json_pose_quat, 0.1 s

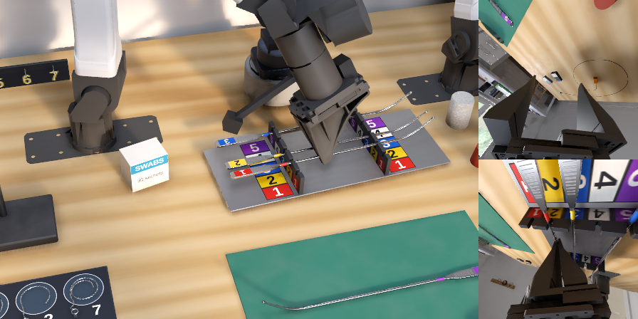R 206 8 32, 28 42 -86, -94 -7 -33, 3. L 319 299 106, 52 0 -86, -56 75 -34, 75. Camera 978 -342 785, -71 21 -67, 26 97 3
{"right": {"position": [0.206, 0.008, 0.032], "rotation": [0.260, -0.729, 0.632, 0.035], "gripper": 0.003}, "left": {"position": [0.319, 0.299, 0.106], "rotation": [0.251, -0.337, 0.902, -0.095], "gripper": 0.075}}

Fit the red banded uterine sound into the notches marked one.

{"right": {"position": [0.210, 0.007, 0.044], "rotation": [0.263, -0.728, 0.632, 0.034], "gripper": 0.000}}
